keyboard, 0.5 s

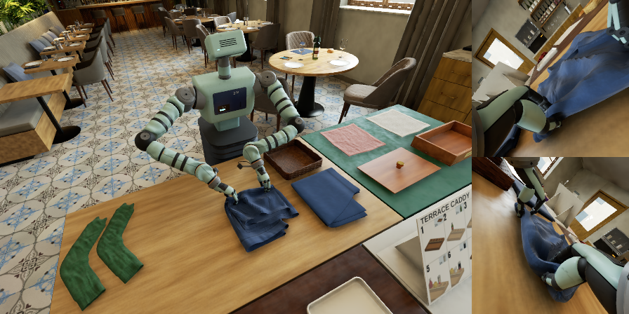R -68 835 722, 21 97 -11, 85 -23 -48, 3, tips 13 36 103, 17 51 106, 3 52 104. L 91 835 787, 12 97 -19, -51 22 83, 3, tips 14 -31 105, 19 -46 106, 8 -48 105. Base. Camera 853, -4 62 78, 100 6 0

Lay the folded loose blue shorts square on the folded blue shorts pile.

R> d3 r38 s8 x3 middle 0 -1 -1 L> d2 r38 s9 k1 x3
